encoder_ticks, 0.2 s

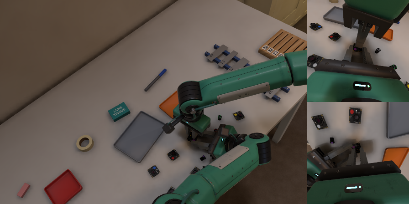R joints 95 18 -110 75 -80 73 -47, 684 -78 34, 0 1 -100, 98 19 0, 13. L joints 85 -8 -117 80 -147 95 123, 662 -84 16, 82 34 -46, 38 -92 0, 31. Torso joints 558. Camera 360 204 870, 51 -26 -82, -62 -77 -13
3130,2255,798,2896,1141,2879,1515,13,3020,1960,722,2962,381,3131,3452,31,558

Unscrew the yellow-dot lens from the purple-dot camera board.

3131,2253,795,2893,1146,2880,1398,12,3021,1960,722,2963,381,3130,3451,21,558
